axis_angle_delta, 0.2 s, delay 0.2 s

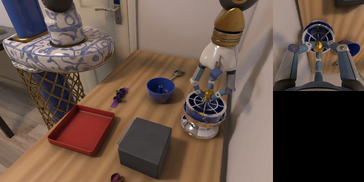R 657 -96 944, -1 0 -100, -86 51 1, 23, tips 0 -19 146, 17 10 145, -17 10 145. Base. Camera 643 -525 1256, -35 70 -62, 90 43 -3

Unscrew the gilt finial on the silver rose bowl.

position: 0.0 0.2 0.2; rotation: 0.16 0.01 -0.99 0.4; gripper: 2.9; thumb: 0.0 -0.4 0.0; index: 0.2 0.1 0.0; middle: -0.2 0.1 0.0
base: 0.0 0.0 0.0
